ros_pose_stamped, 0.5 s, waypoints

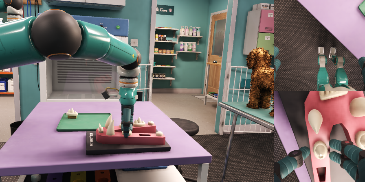R 515 -455 62, 2 2 -100, 78 63 3, 31, tips 0 -24 145, 12 24 146, -12 24 147. L 455 154 267, 0 0 -100, 0 -100 0, 126, tips 0 75 145, 12 -74 147, -12 -74 147. Camera -52 -933 332, 77 61 -18, 62 -78 4
right_pose: {position: {x: 0.5155, y: -0.4547, z: 0.0623}, orientation: {x: 0.429, y: 0.903, z: 0.014, w: 0.007}}
right_gripper: {position: 0.0311}
right_thumb: {thumb_x: 0.0000, thumb_y: -0.0244, thumb_z: 0.1455}
right_index: {index_x: 0.0115, index_y: 0.0237, index_z: 0.1464}
right_middle: {middle_x: -0.0115, middle_y: 0.0238, middle_z: 0.1467}
left_pose: {position: {x: 0.4553, y: 0.1539, z: 0.2669}, orientation: {x: 1.000, y: 0.001, z: 0.000, w: 0.000}}
left_gripper: {position: 0.1261}
left_thumb: {thumb_x: 0.0000, thumb_y: 0.0751, thumb_z: 0.1454}
left_index: {index_x: 0.0115, index_y: -0.0740, index_z: 0.1466}
left_middle: {middle_x: -0.0115, middle_y: -0.0740, middle_z: 0.1465}

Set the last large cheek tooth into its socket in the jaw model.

right_pose: {position: {x: 0.5248, y: -0.4011, z: 0.1229}, orientation: {x: 0.430, y: 0.903, z: 0.013, w: 0.007}}
right_gripper: {position: 0.0376}
right_thumb: {thumb_x: 0.0000, thumb_y: -0.0278, thumb_z: 0.1455}
right_index: {index_x: 0.0115, index_y: 0.0270, index_z: 0.1464}
right_middle: {middle_x: -0.0115, middle_y: 0.0265, middle_z: 0.1467}
left_pose: {position: {x: 0.4554, y: 0.1538, z: 0.2669}, orientation: {x: 1.000, y: 0.001, z: 0.000, w: 0.000}}
